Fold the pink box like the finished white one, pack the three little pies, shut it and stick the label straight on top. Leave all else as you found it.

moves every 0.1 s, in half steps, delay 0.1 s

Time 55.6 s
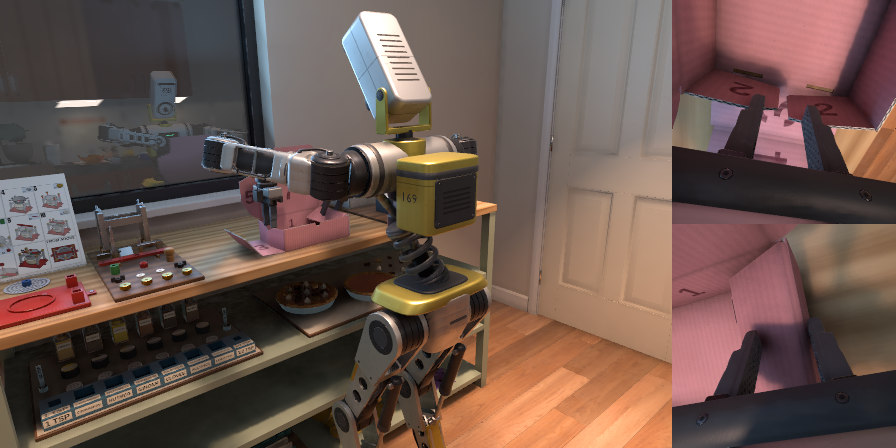C516 R491603638461586533579513559043e581556639 L445602601500600500559500420036e431536531

R495514504503500497500
R497514503505500496500
R499514503506500495500
R499516503507500492500
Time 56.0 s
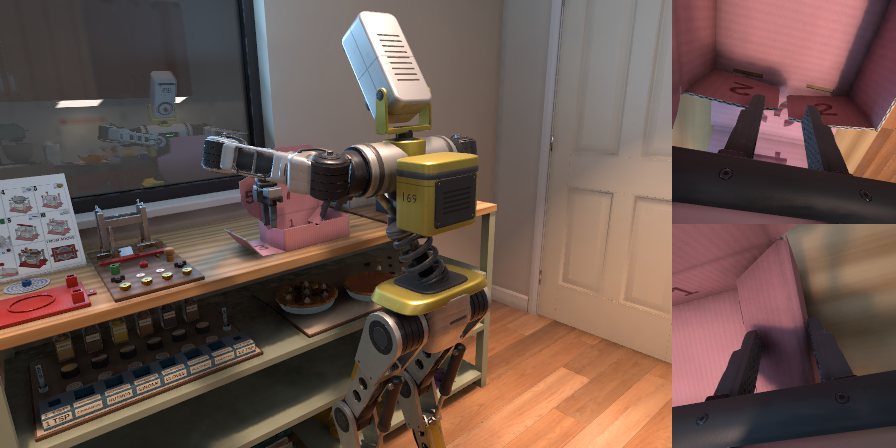C516 R490605638463586536579509560043e580557639 L445602601500600500559500420036e431536531

R499516503506500493497e487494499
R499514503505500496500
R500514504504500498497
R500516504504500498500
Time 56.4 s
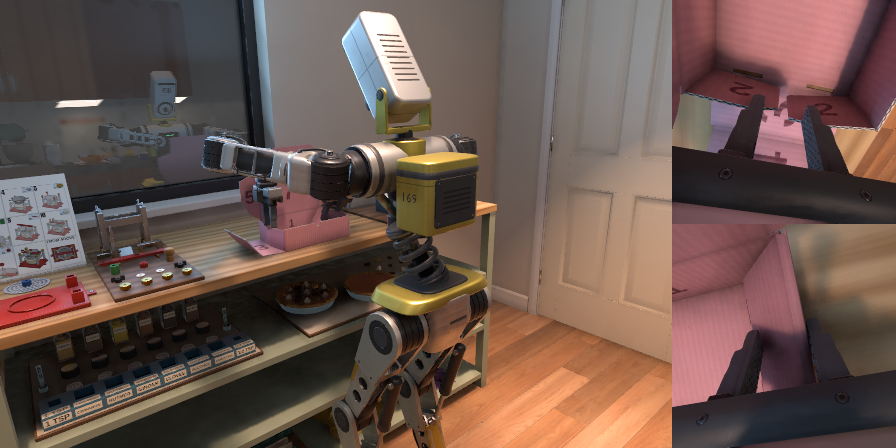C516 R491607639467585540580503560038e577556639 L445602601500600500559500420035e431536531

R500516504503500497500
R502514504503500497495
R502514505
R502514504
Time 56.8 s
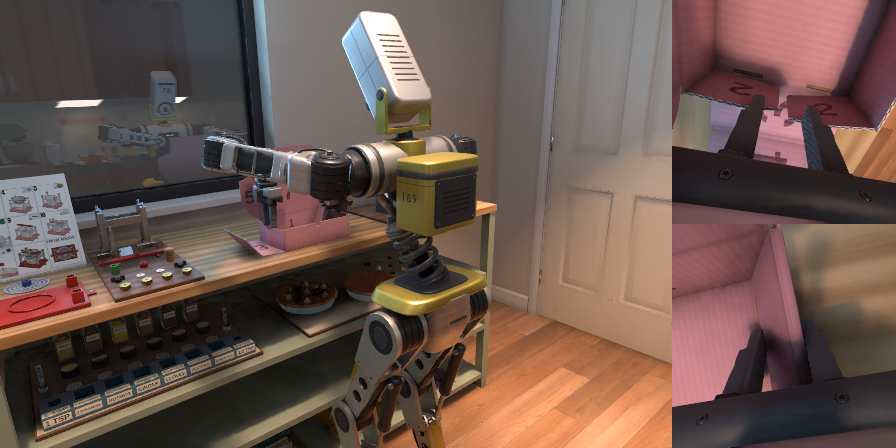C516 R491610639468585542580500561033e577557638 L445602601500600500559500420036e431536531

R504512505
R504512505500500500490
R505508506
R505502506
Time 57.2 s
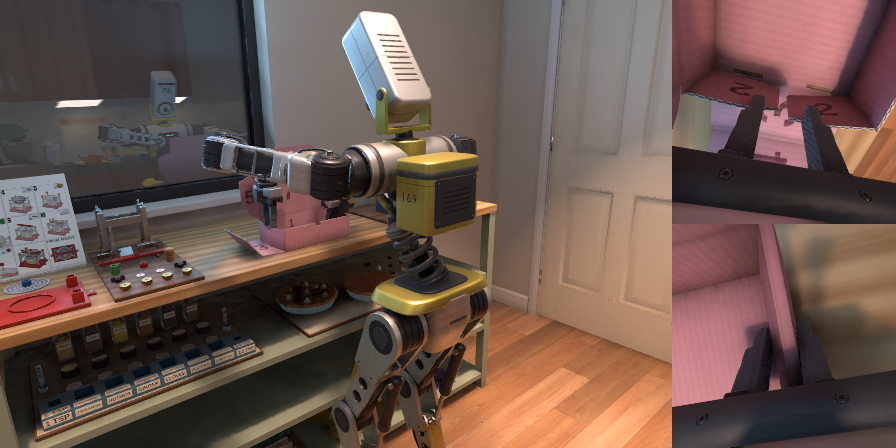C516 R492612640468585542580500561023e578558638 L445602601500600500559500420035e431536531

R506498508
R505498506
hold
hold
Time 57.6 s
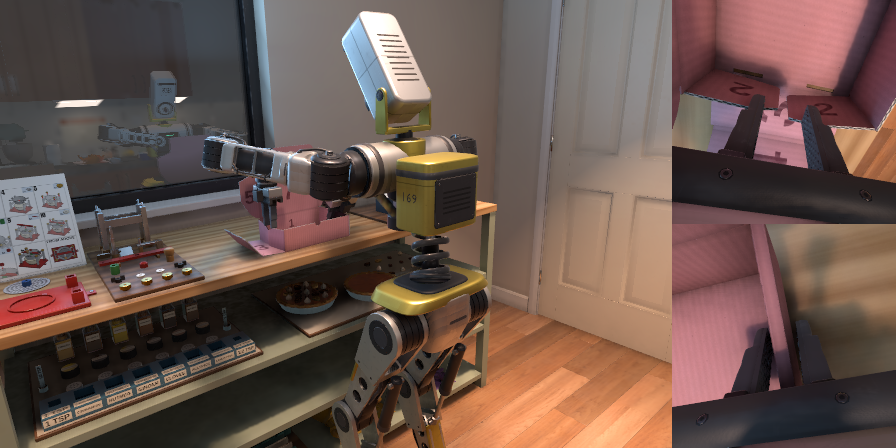C516 R493612641468585542579500561023e580558639 L445602601500600500559500420035e431536531

R499500503502502499485
hold
hold
hold
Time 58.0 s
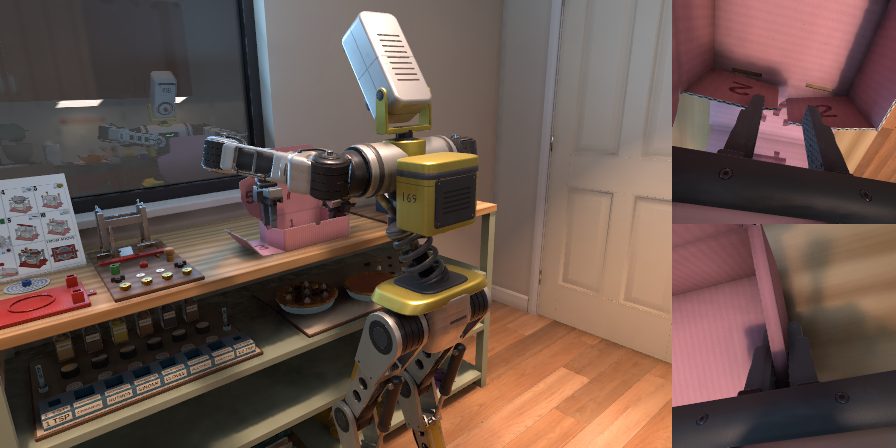C516 R493612641468585543580500560009e579558639 L445602600500600500559500420036e431536531

hold
hold
R497514499
R497526499
R497536499497498499500
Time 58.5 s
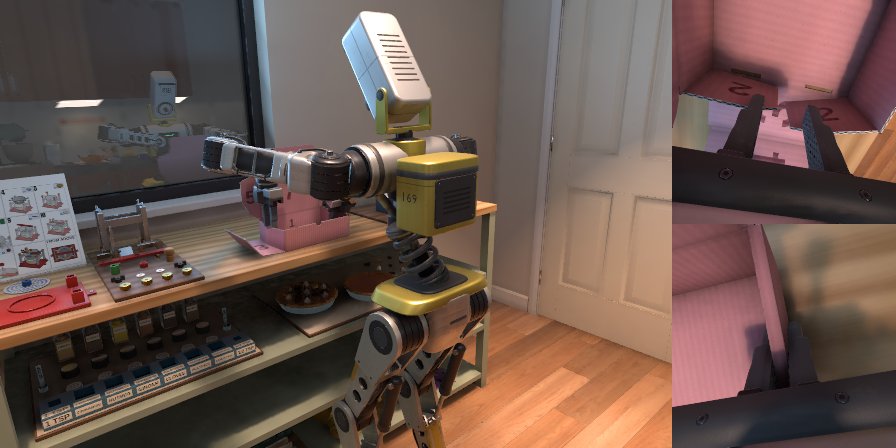C516 R493612641468584543580500560009e579559639 L446602600500600500560501420037e431536531

R497544499
R497542499
R499544498499500498497
R499546498499498498506
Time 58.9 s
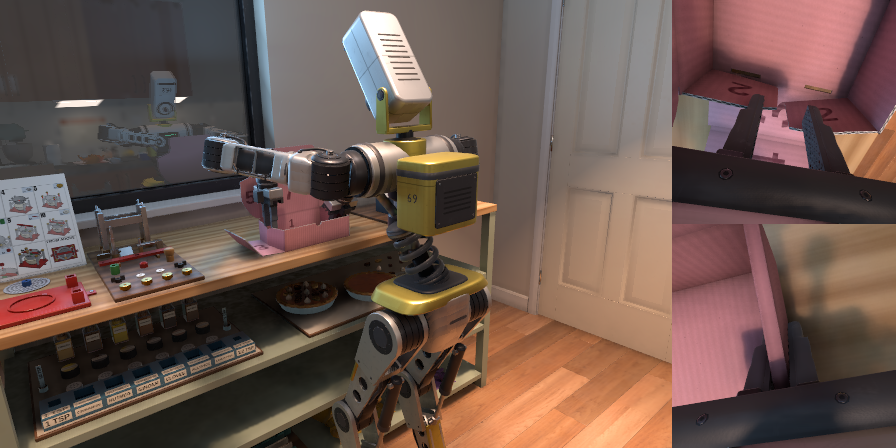C516 R493615641468584543580500560010e579560638 L446602600499600501560501420037e431536531

R497546499
R497546499
R498546501
hold
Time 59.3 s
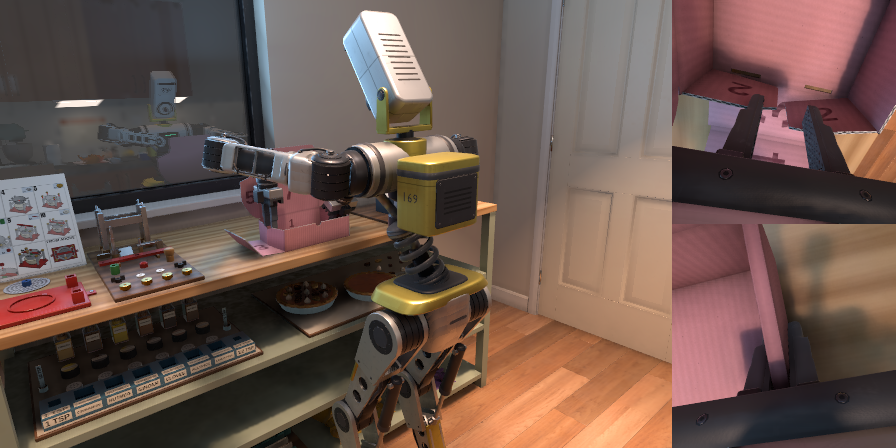C516 R493615641469585542580500560009e579561638 L446602600499600501559501420037e431536531

hold
hold
hold
R497532499500500500500 L497500499
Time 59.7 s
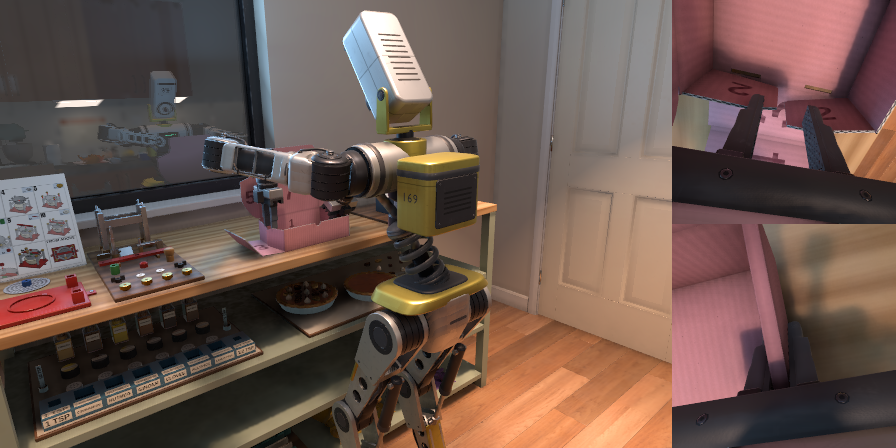C516 R493615641469585542580500560009e579561638 L446602600499600501559501420037e431536531

R499520498 L497484499496498495493
R499518498 L494472496498486495500
L488464492501472493500
L479458487504456489500e490480467
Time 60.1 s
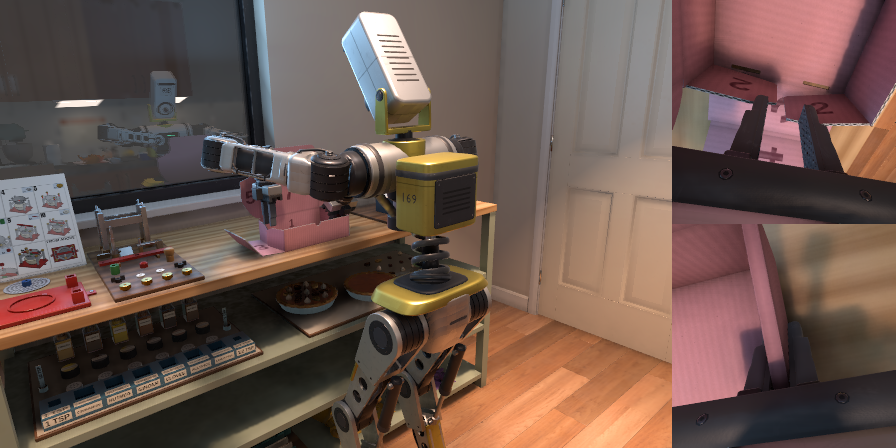C516 R493615641469585542580500560009e579561638 L445599600501600500563499422030e430535530

L470454483507444486500e486478454
L462468473506436484500
L454488466506432484500
L448506462506430484500
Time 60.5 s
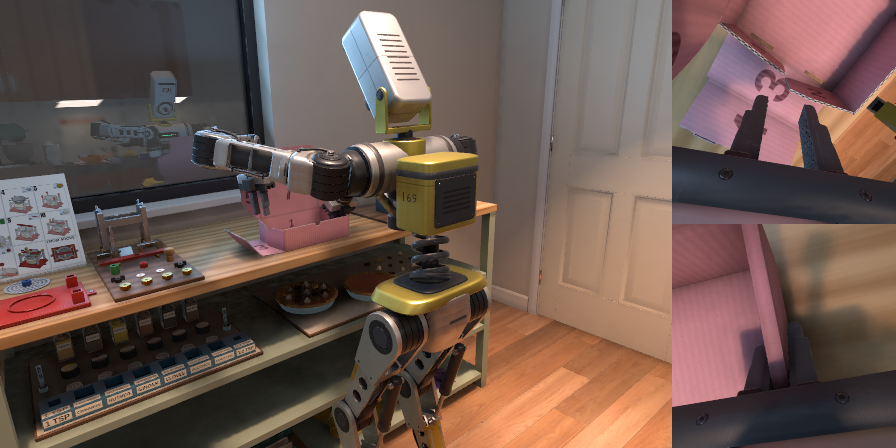C516 R493615641469585542580500560009e579560638 L439590595510599506588494452030e427532520

L444516459508430483500
L442518458508430483500
L442518458506432484500e494510428
L443516460506432484500
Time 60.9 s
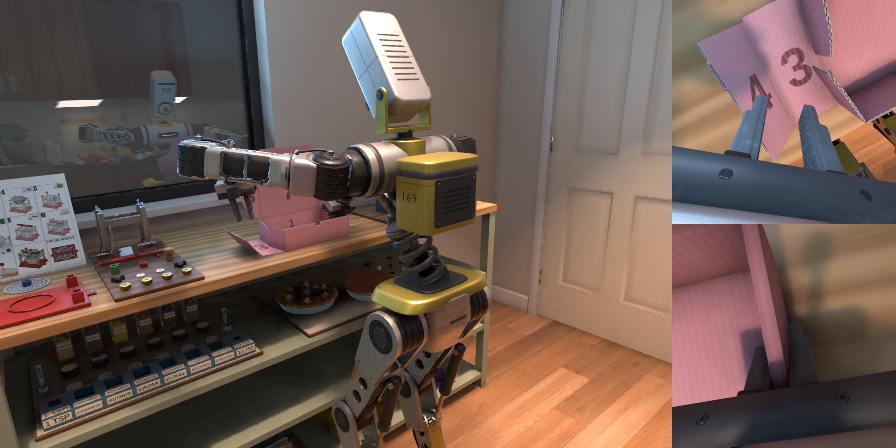C516 R493615641469585542580500560009e579560638 L427592586515597519599484502030e424536504

L443516460506432484500
L447516465505438487500
L458520470504450489500
L479550487504472494500
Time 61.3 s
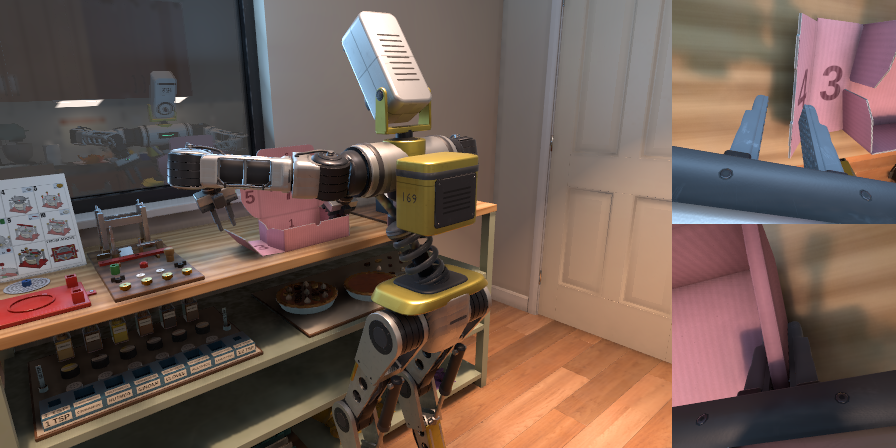C516 R493615641469585542580500560009e579561638 L415595578514594531583472548030e424539491

L501580502
L520564515
L530526524e497496523
L531492526
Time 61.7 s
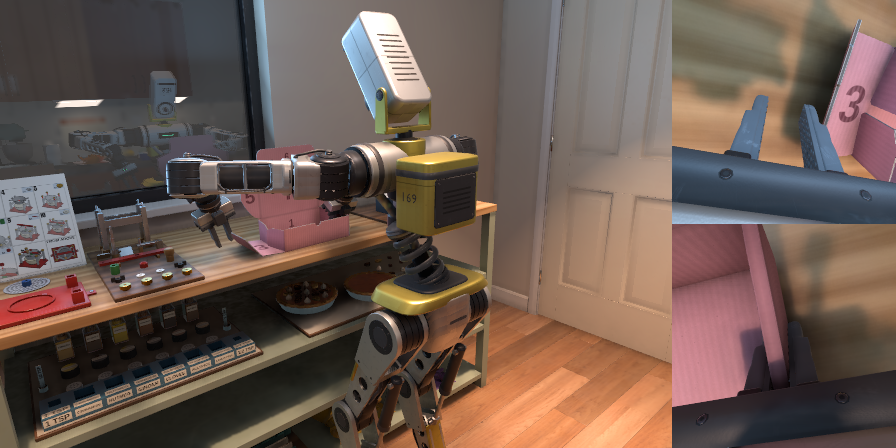C516 R493615641469585542580500560009e579560638 L415608577512593534576469557030e423543489

L528474525500500500532
L533470529
L540472537500500500540
L554478548501500502518
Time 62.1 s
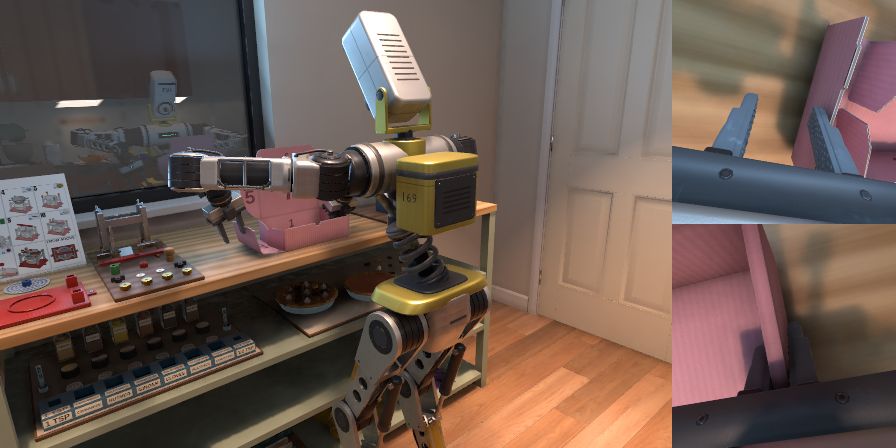C516 R493615641469585542580500560009e579560638 L422603582512593534576469557061e423540493

L563484557503498501510
L561494554503498501500
L551504545503500503500e504486542
L544514540503500503500
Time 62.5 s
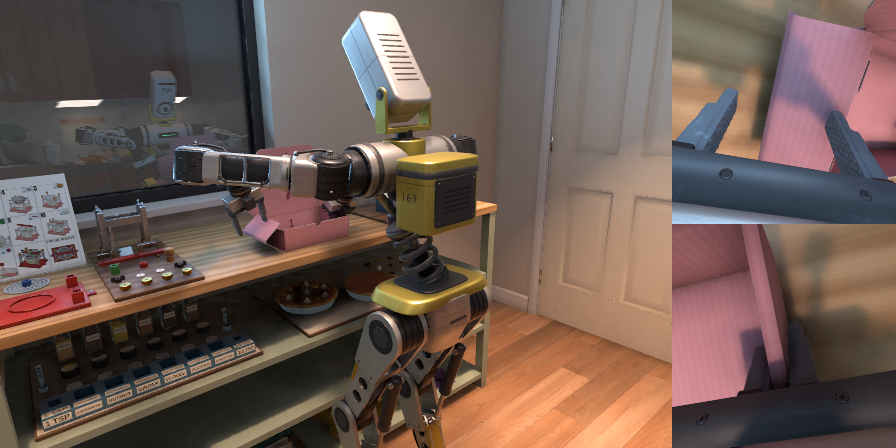C516 R493615641469585542580500560009e579560638 L434600593511593535576469558081e423538502

L539516539503498503495
L538514536502498505500
L532508532502498510472
L527512527499498513500
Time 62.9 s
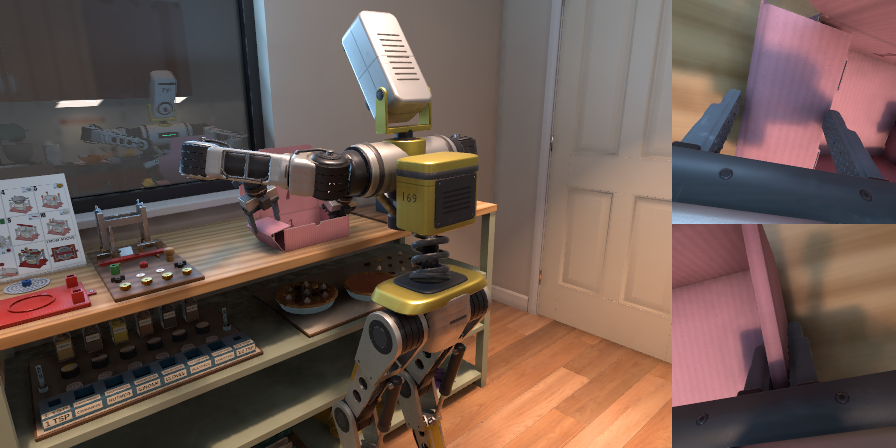C516 R493615641469585542580500560009e579560638 L443601601507592538576470557076e424536511

L520510520498498516500
L509506511
hold
L499504503
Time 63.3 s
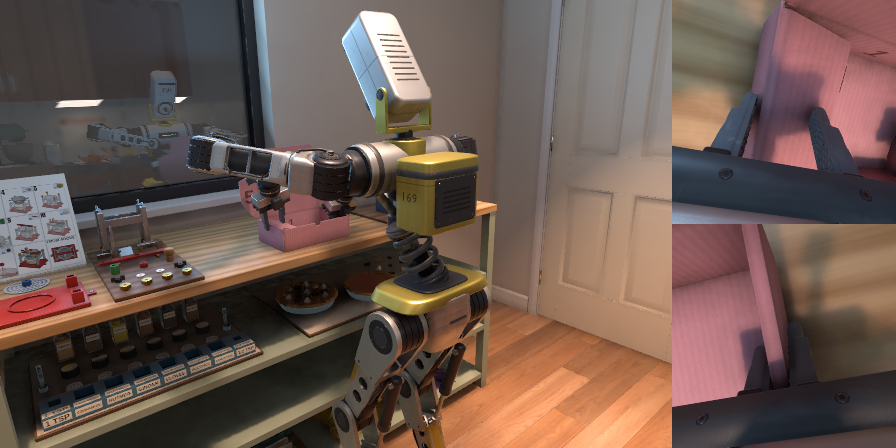C516 R493615641469585542580500560009e579560638 L448602605498593538578478558048e426534518

hold
L499506503501500502500
L500514504500498511500
L500522504499496522497
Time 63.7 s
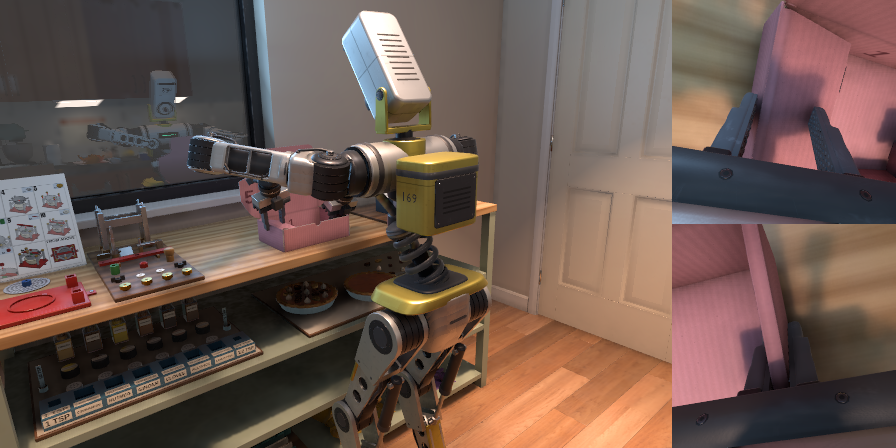C516 R493615641469585542580500560009e579560638 L448603605496592538578479559048e426534518

L498530505500496530500
L495534504503498531494
L495536502505500526500e510502528
L494536501506500519490
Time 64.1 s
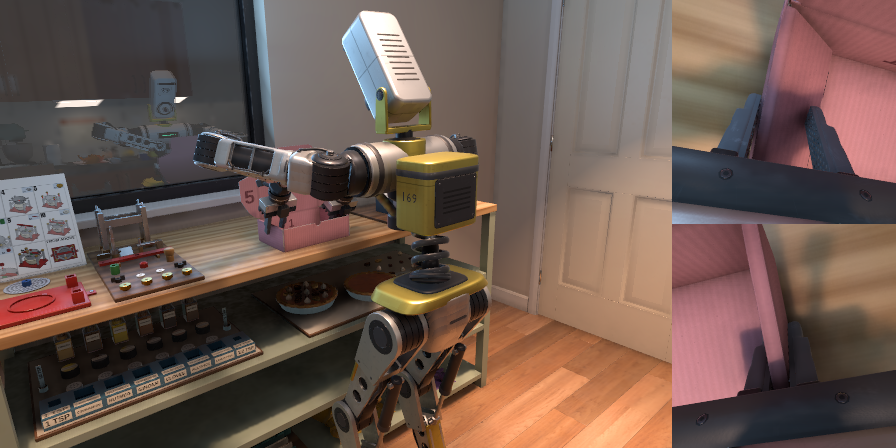C516 R493615641469585542580500560009e579560638 L447608605474588539579497561042e428533524

L492532497505500511491
L494532496501502502490
L490522493
L486508493
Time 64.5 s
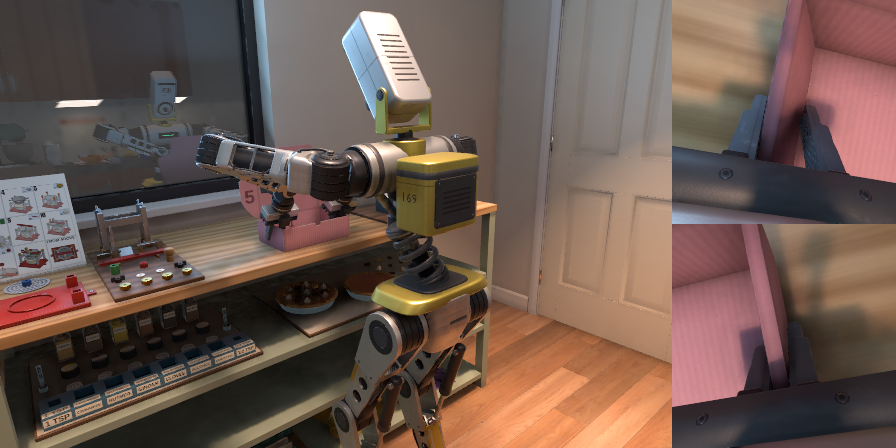C516 R493615641469586542580500560009e579561638 L446612604468585542580500560027e429535527

L491506495500498500490
L491506495498498501490
L495506498496500502490
L495506498496500502490
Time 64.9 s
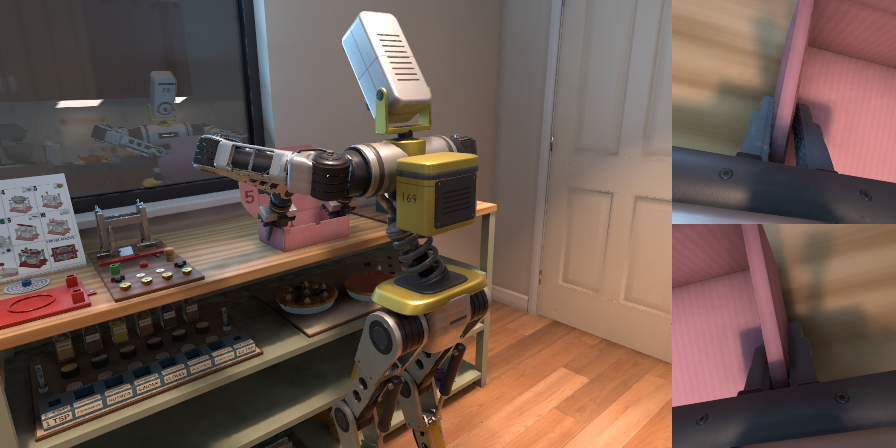C516 R493615641469586542580500560009e579561638 L445612604469585543580499560018e428535524

R497518499
L500506500496500502495
hold
hold
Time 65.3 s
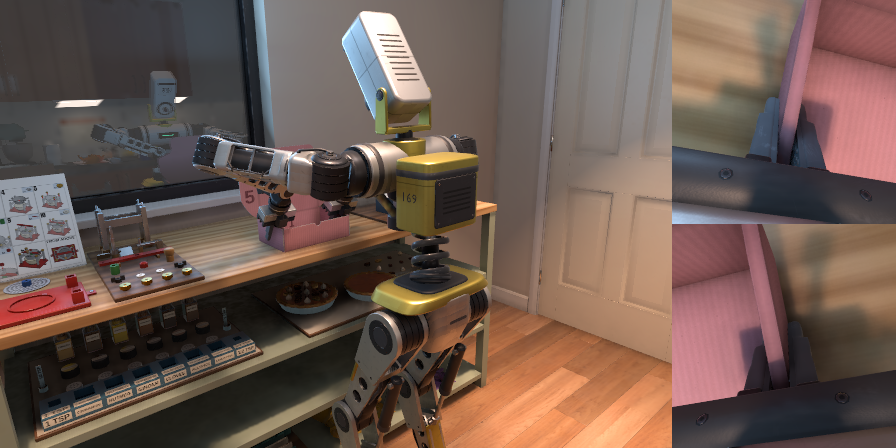C516 R493615641469586542580500560009e579561638 L444612603468585542580500560010e428535524

L502520504
L501532502497500499497
L503542501497500499505
L503548501
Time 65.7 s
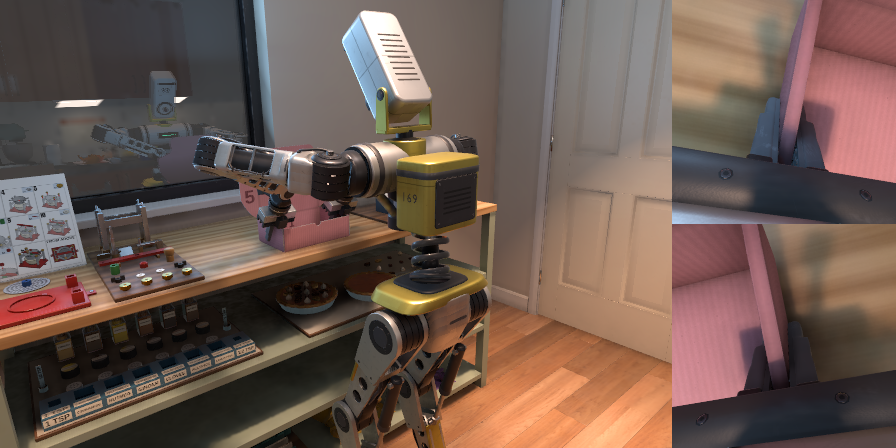C516 R493615641469586542580500560009e579561638 L444613603468585542580501560010e428536524

L503548503
L503548503
L502550504
L502552504
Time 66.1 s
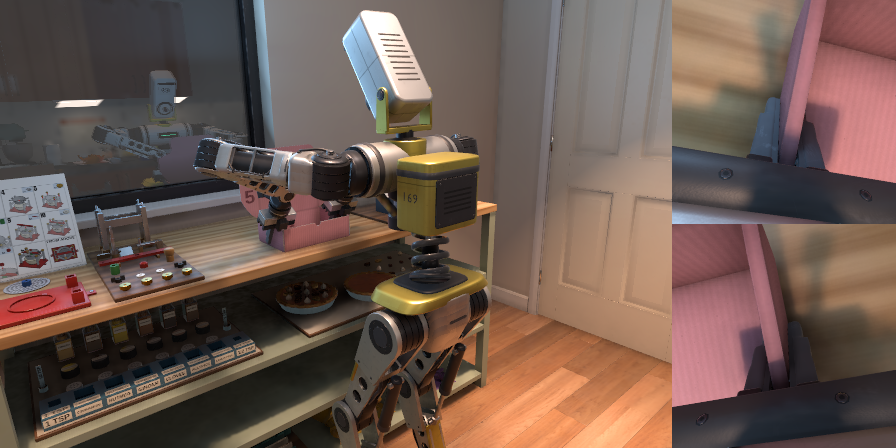C516 R493615641469586542580500560009e579561638 L444616603469586541580501560010e428537525

hold
hold
R498506501501498502517 L502526505503500501516e501510506
R501494502 L502504505e501496502
R507478497 L508484499e500488496
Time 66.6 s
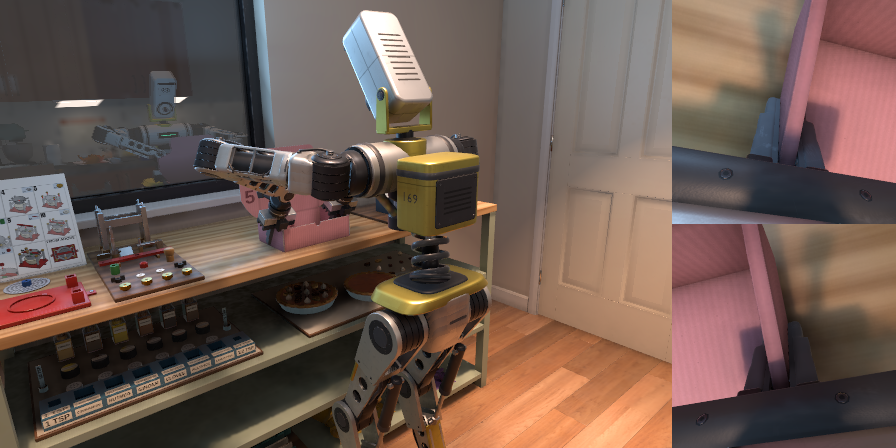C516 R494615641469586541580500560011e579560638 L444616603470586540580500560018e428537525

R516460486 L511464486
R523440472e513468505 L516440473
R527430466e513464505 L521430464501500502525
R526440480499500498500e515470504 L513438466496504502500
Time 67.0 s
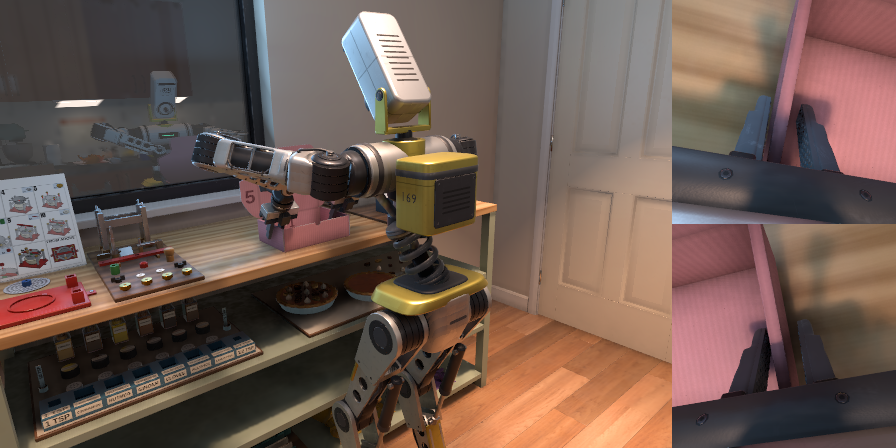C516 R497607638468585542580500560026e582556639 L447608600469586541580500560025e428532522

R524454496497500497500e519474503 L498448466489510500500
R528448503493500494500e523468503 L484444455485518500500
R541438508490504491540e532462503 L478434435480524500500
R576460514484518489540 L470440417479524498500
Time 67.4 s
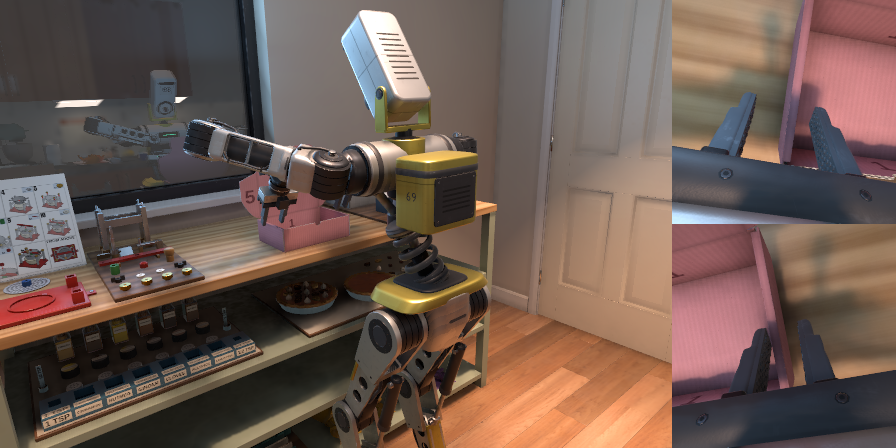C516 R502594636470587540580500560026e586549640 L448595592472588538584504553050e427525512

R608490526480532489537 L460450406479524498500
R621506540480536489500 L454464398481524497500
R620508547484532489500 L452470397483522497500
R614506554490526493500 L453476405484518498500
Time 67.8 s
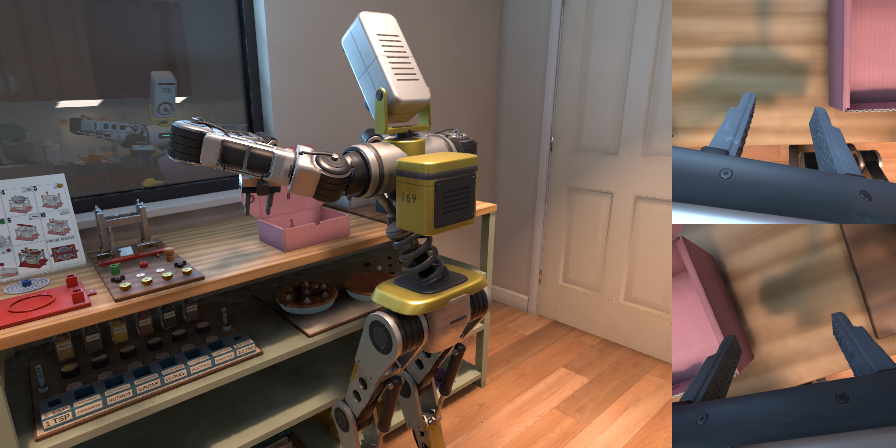C516 R523589641483593532590501544084e602547638 L439584572479593530593509536050e427526488

R607504564496518495500 L460480419487516499500
R604500572499514498500 L470486439488512499500
R601500573500512500500 L479492457491508500500
R601500573500512500500 L488496477
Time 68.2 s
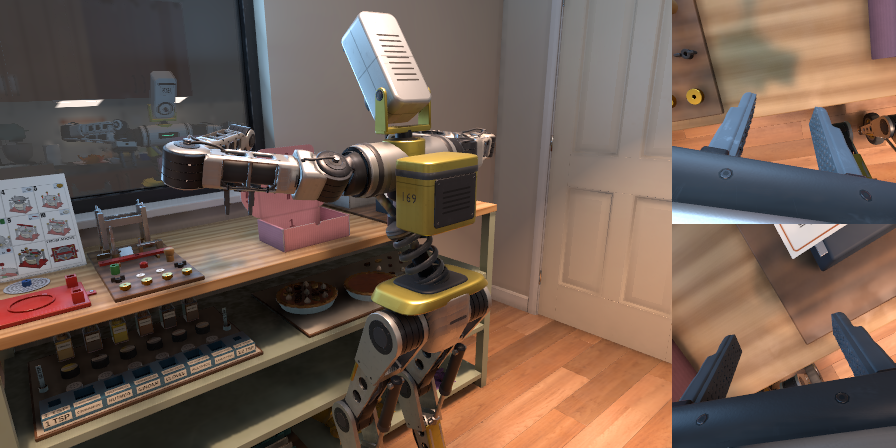C516 R547590654491595529595500530084e623547630 L431579554484596523597511523050e429534471

R601500575500512500500
R601500575499510498500
R601500573499510498500
R601500573502512499500
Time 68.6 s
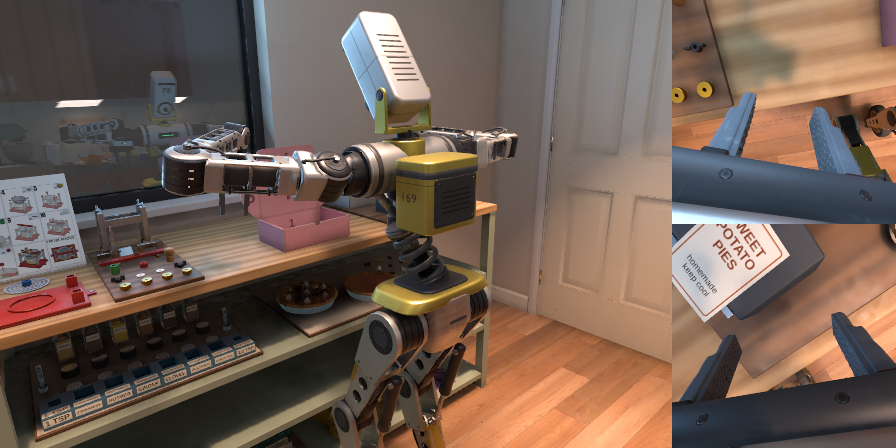C516 R569590670493595529598500522084e636547621 L430578552484596522597511522050e430536469

R601500573502512499500
R601502573502510499500
R597506570500510500500
R581522558500510500500
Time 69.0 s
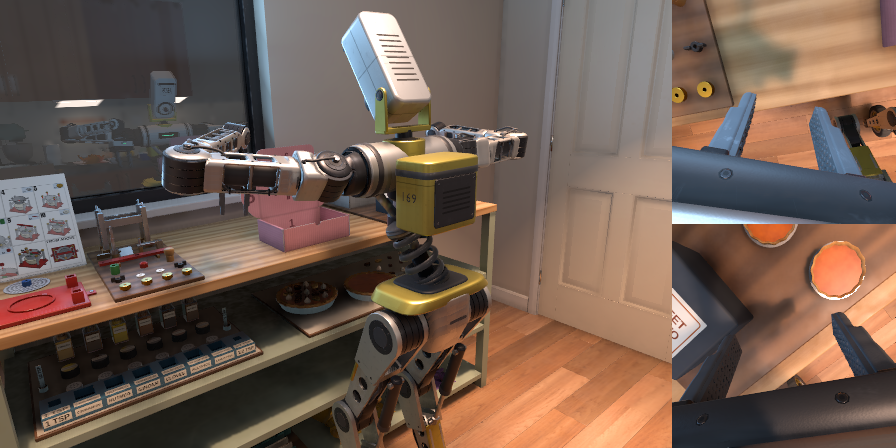C516 R591590686496595530599500514084e641546616 L430578552484596522597512522050e430535469

R558540542502508499500
R530548524
R510542507
R500526500
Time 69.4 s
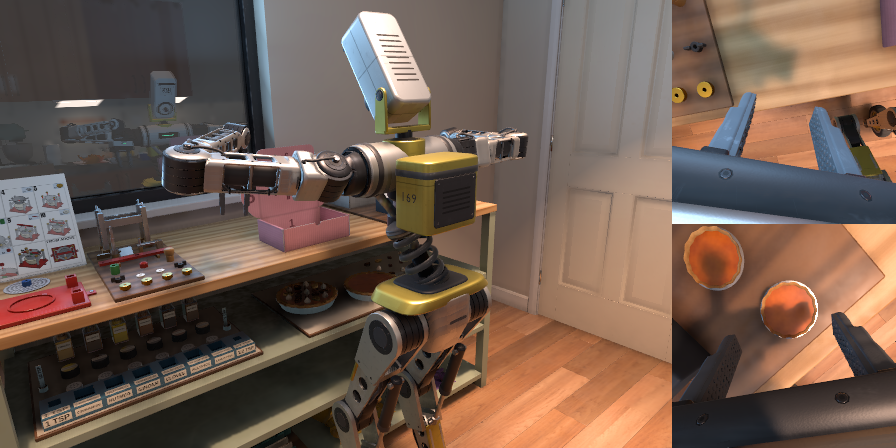C516 R604597696497595531600500509084e641547616 L430578552484596522597512522050e430535469

hold
hold
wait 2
L499500498
R500498500 L501498497
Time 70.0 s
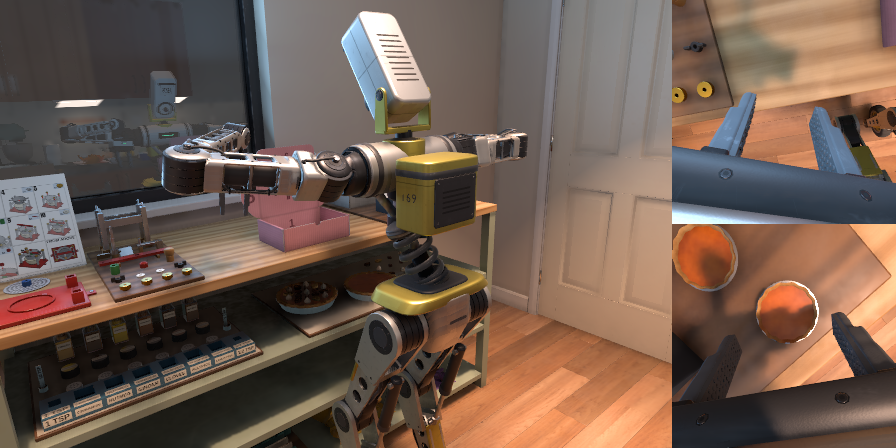C516 R605600696498595531600500509084e641547616 L430578552484596522597512522050e430535469

hold
hold
hold
R502512504500500500497
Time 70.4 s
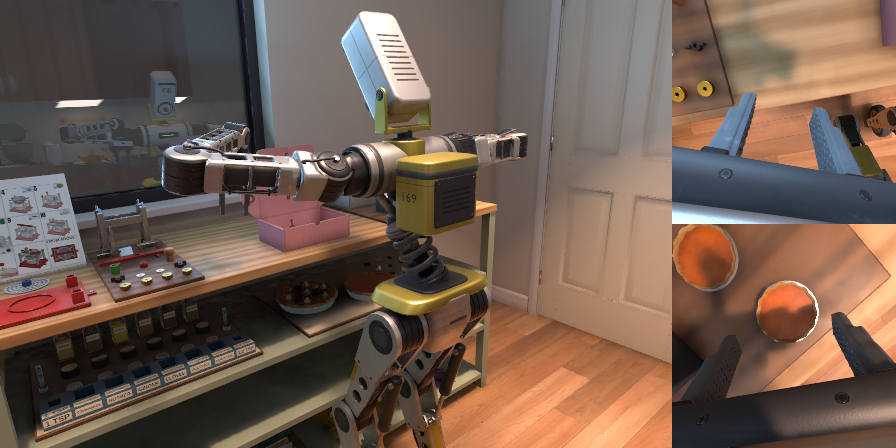C516 R605600696498595531600500509084e641547616 L430578551484596522597512522050e430536469

R501524508
R501540513
R501548513
R500542511
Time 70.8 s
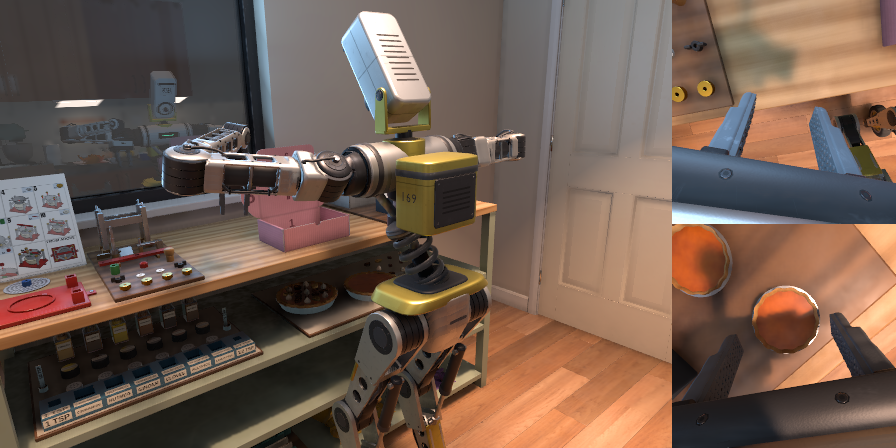C516 R605606698498595531600500509081e640548617 L430578551484596522597512522050e430536469

R499530507
R501526506
R500524504500500500497
R499514503
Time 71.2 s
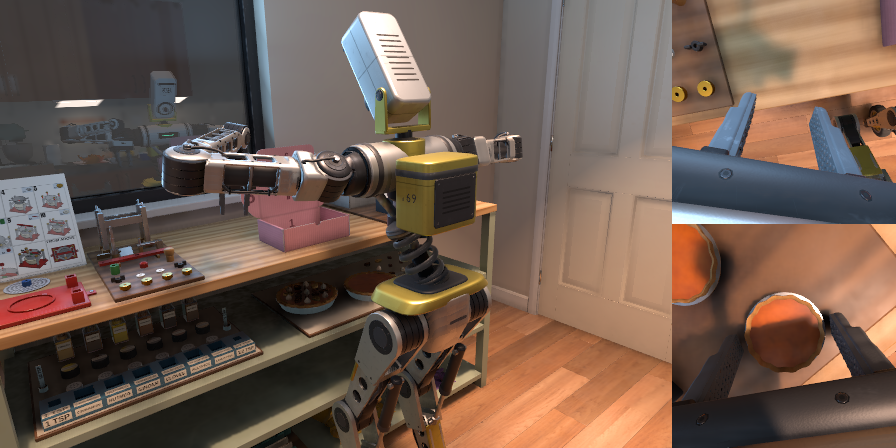C516 R605613700498595531600500509079e638549619 L430578551484596522597512522050e430536469

R501504502500500500497
R500500500
R500500500500500500497
hold
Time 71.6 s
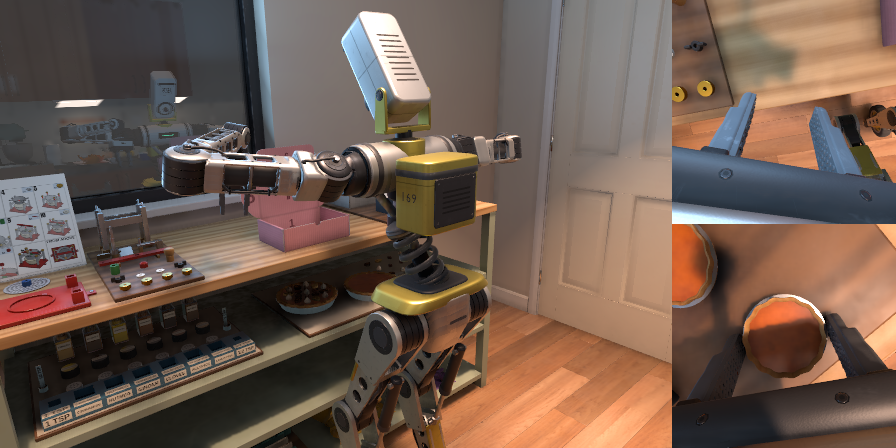C516 R605614700497595531600500509072e638550619 L430578551484596522597512522050e430536469

R500500500500500500497
hold
R500500500500500500497
hold
hold
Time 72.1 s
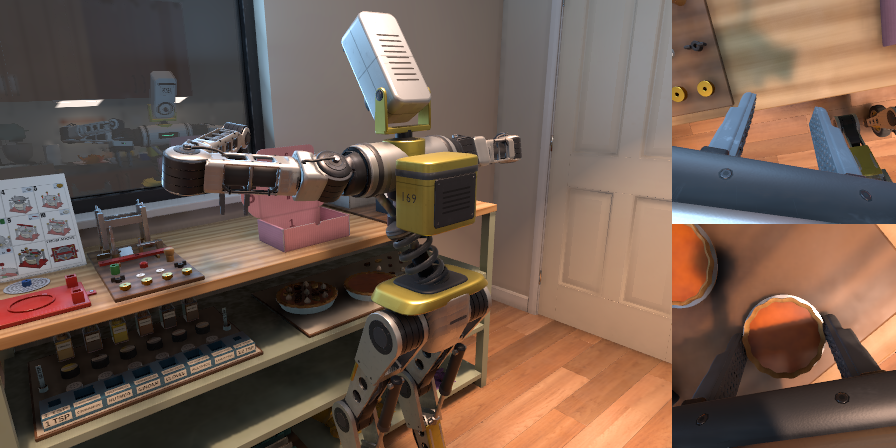C516 R605614700497595531600500509068e638550619 L430578551484596522597512522050e430536469

hold
R500498500500500500497
R500488500500500500496
R500472500
R500448500
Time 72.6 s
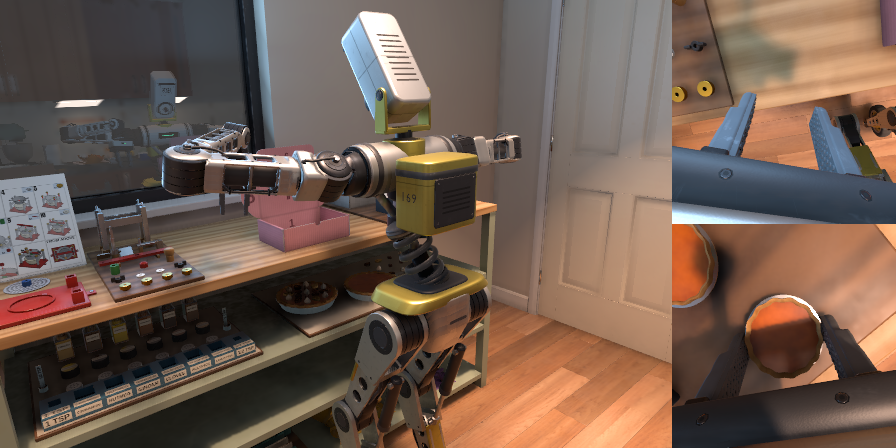C516 R605613700498595531600500509065e638550619 L430578551484596521597512522050e430536469

R497426499
R484410489500498500500
R465408476500496500497
R439436457500494500496
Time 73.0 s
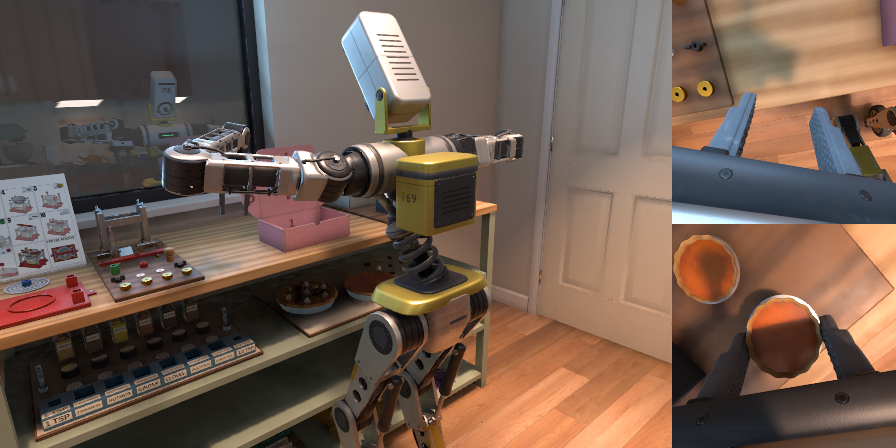C516 R603599699497595531600500509063e639548618 L430578551484596521597512522050e430536469

R417470441500492500509
R406492432500490500497
R404500431498490501500
R404502431498490501500
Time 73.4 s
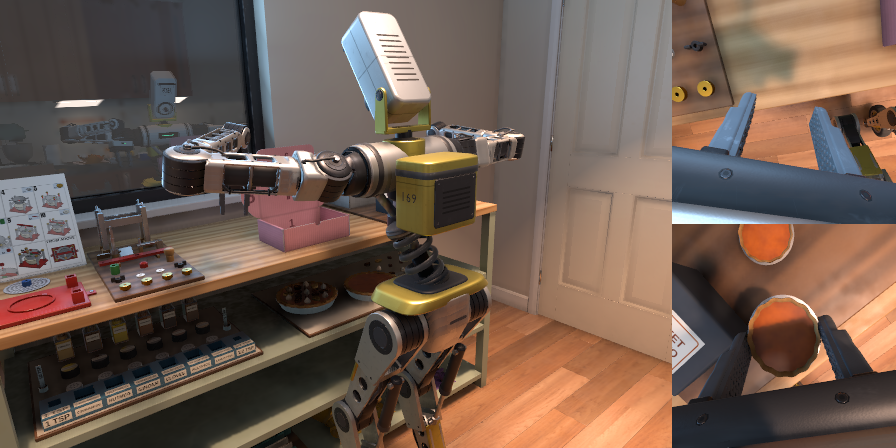C516 R587589687496595531599500515061e639547618 L430578551484596521597512522050e430536469

R404502433498490501500
R406502432500490500500e470502526
R405500431500490500500e462498532
R404500431498490501500
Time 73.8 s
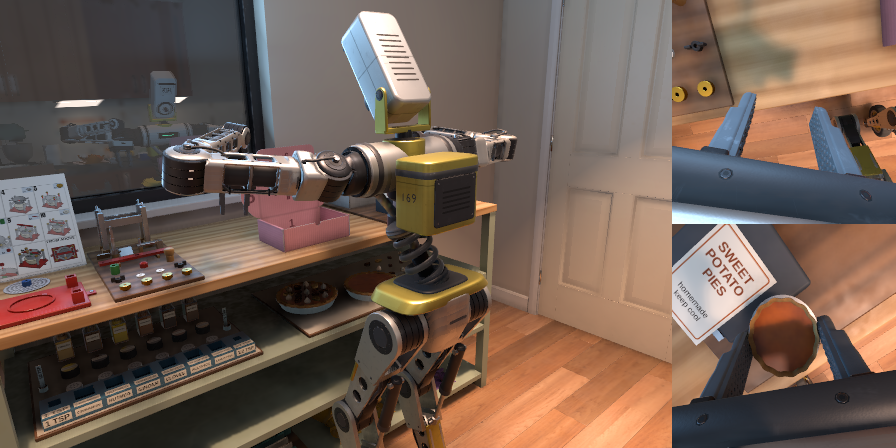C516 R567590673494595530598500522059e634548623 L430578551484596521597512522050e430535469

R404500431498490501500
R406500432500490500500
R406500432500490500500
R403502434498490501500
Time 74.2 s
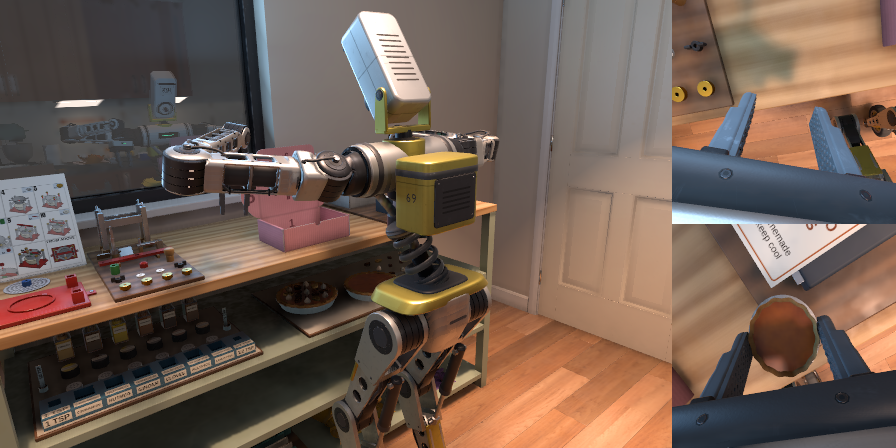C516 R546590658491595530596499529059e621549631 L430578551484596521597512522050e430536469

R402502437498488501500e405502532
R400500442500488500500e402500526
R398500447501488502500e392500518
R393502451501488502500e393504511
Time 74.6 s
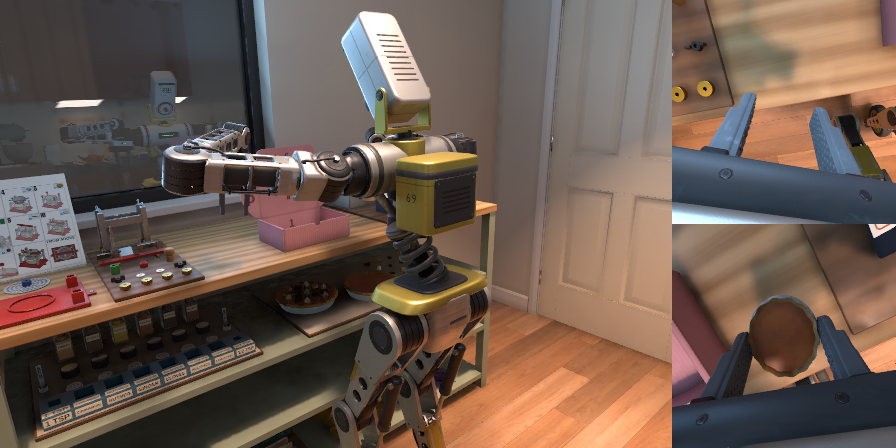C516 R524590644489595528593499537059e601550638 L430578551484596521597512522050e430535469

R393502456500488500500e392500502
R391502457500488500500e392500494
R391502457500488500500e390498484
R391502457499488503500e397498476
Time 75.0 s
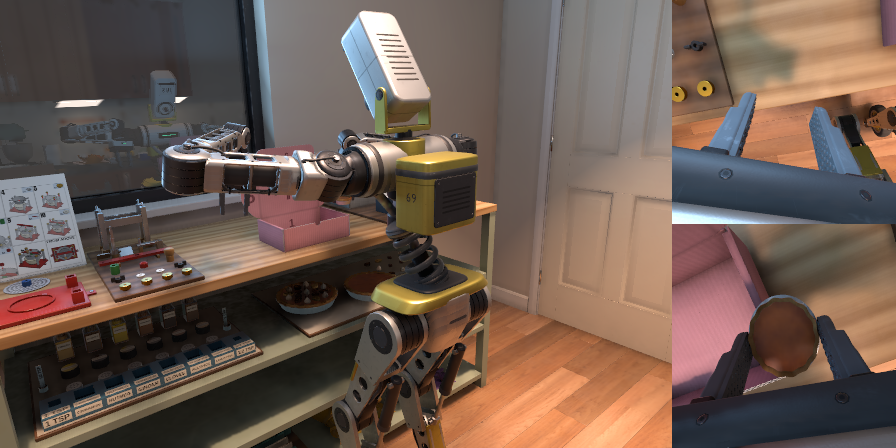C516 R501590634487595527589499545059e576551639 L430578551484596521597512522050e430535469

R391500457499486503500e400496468
R391502457501486502500e401492461 L500500500
R393504458501488502500
R401500461501488502500
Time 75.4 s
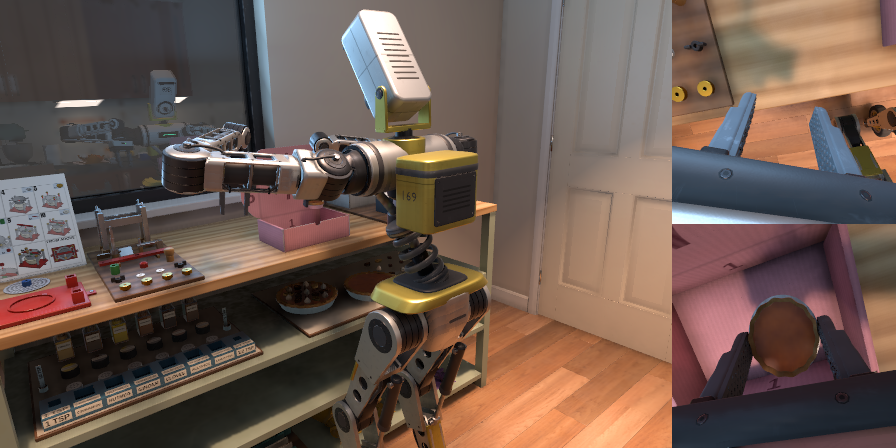C516 R477591624484595526585500553059e554549632 L430578551484596521597512522050e430536469

R417498467501490502500
R437500476500492500500
R456500485500494500500
R477500493
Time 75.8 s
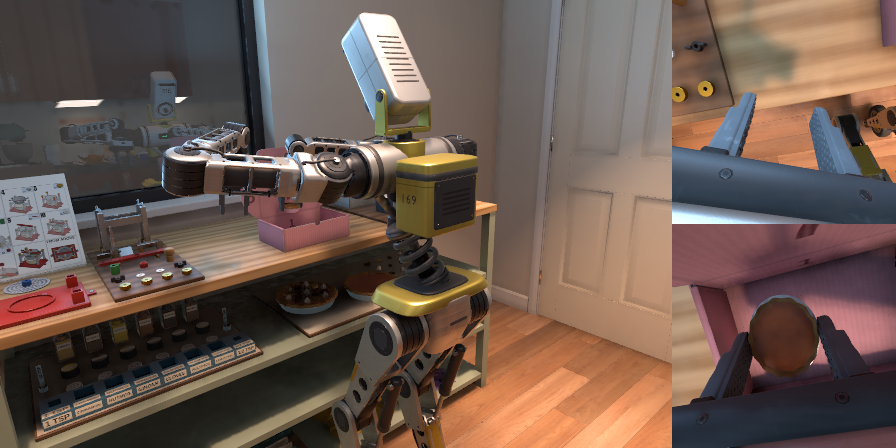C516 R459591617483595525581499559059e538549622 L430578551484596522597512522050e430536469

hold
hold
hold
hold
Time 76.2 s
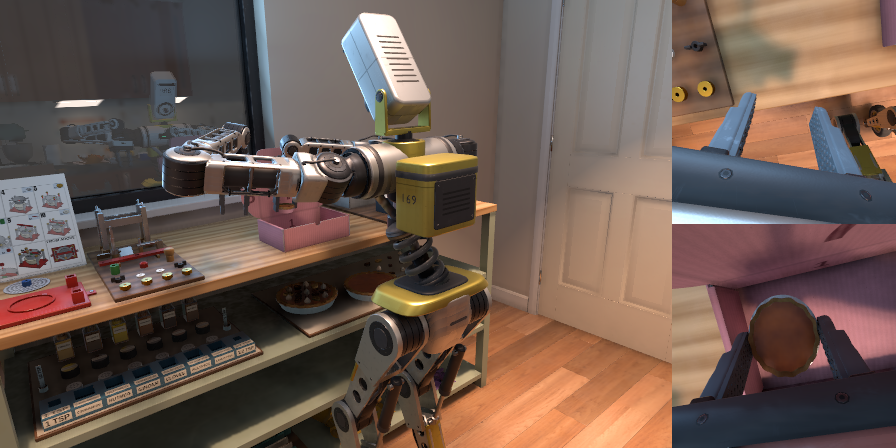C516 R456591616482595525580500560059e535548620 L430578551484596522597512522050e430536469

hold
R497516503
R493536508
R490558511
R488572512e497528493
